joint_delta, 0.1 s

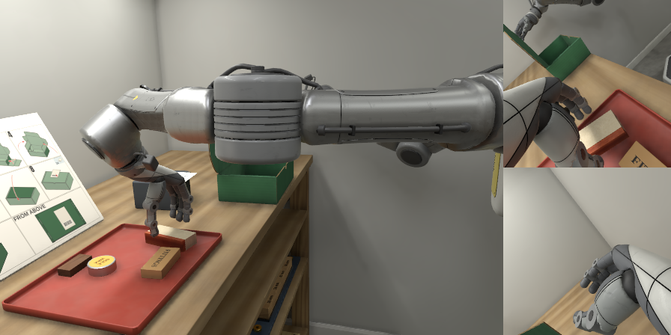R joints 45 34 -6 83 58 -47 66, 862 -258 1039, 37 89 -27, 92 -38 0, 37, tips 14 25 134, 25 77 135, 6 78 135, -11 78 131. L joints 73 69 -70 75 130 -73 -71, 676 368 903, 0 -2 -100, -6 100 -2, 65, tips 12 -10 133, 25 -92 135, 7 -90 135, -11 -91 131. Torso joints 634. Base. Camera 87 921 1226, 55 -79 -26, -83 -56 -4

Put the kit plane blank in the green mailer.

R500500500500500500500499t500500500i500500500m500500500r500499500 L490494501496495507493492t501495500i500504500m500502500r500504500 B500500500
